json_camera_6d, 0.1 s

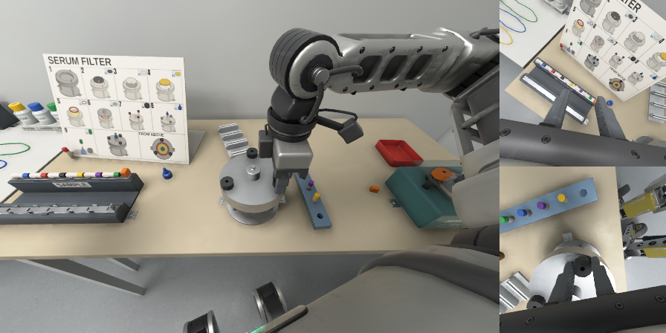R 60 29 340, 0 70 72, 2 72 -70, 27. L -378 -111 203, -23 19 95, 91 -30 28, 40. Base. Head -22 46. Camera 384, 0 -70 -72
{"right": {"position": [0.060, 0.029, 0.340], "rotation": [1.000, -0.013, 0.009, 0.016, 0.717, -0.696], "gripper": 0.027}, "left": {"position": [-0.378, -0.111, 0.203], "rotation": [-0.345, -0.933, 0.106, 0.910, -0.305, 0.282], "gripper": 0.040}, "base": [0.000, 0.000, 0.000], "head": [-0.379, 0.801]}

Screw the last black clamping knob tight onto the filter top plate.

{"right": {"position": [0.060, 0.029, 0.340], "rotation": [0.936, 0.251, -0.246, -0.352, 0.678, -0.646], "gripper": 0.000}, "left": {"position": [-0.378, -0.111, 0.203], "rotation": [-0.345, -0.933, 0.106, 0.910, -0.304, 0.283], "gripper": 0.040}, "base": [0.000, 0.000, 0.000], "head": [-0.376, 0.800]}
